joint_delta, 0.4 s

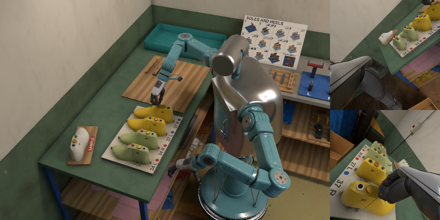R joints 88 74 -76 135 70 -61 32, 441 -221 939, 2 1 -100, 83 55 2, 5, tips 15 37 124, 23 56 125, 6 58 125. L joints 33 80 -3 122 89 -74 4, 449 350 997, 0 0 -100, -87 50 0, 96, tips 15 12 123, 21 -106 124, 4 -106 125. Torso joints 234. Base. Camera 718 1247 2246, -15 -72 -67, -97 23 -3

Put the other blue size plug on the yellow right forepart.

R489482500534408439659495t501510497i499496499m500495498 Lt500500500i500500500m500500500 B500500500
